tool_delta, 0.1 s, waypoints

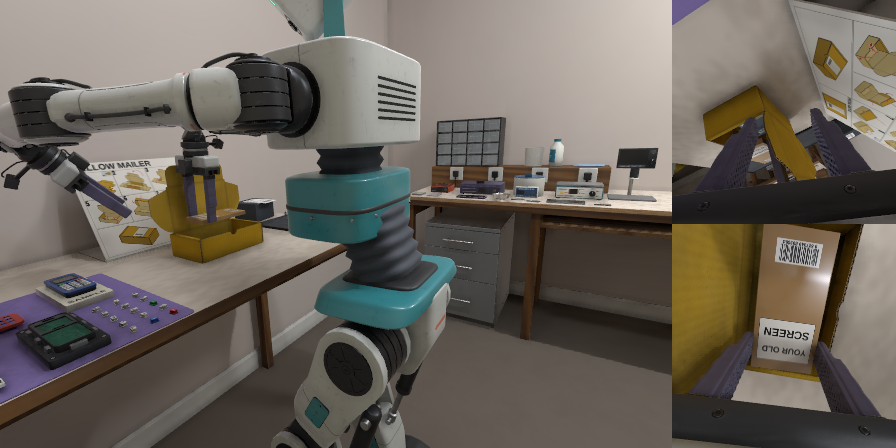R -380 189 940, -4 100 3, 83 5 -55, 72. L -560 143 876, 39 71 59, -64 -24 73, 64. Base. Camera 300, -1 23 97, 100 4 0

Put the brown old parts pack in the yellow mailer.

R500502540500500500494 L499500500500501502500 B500500500
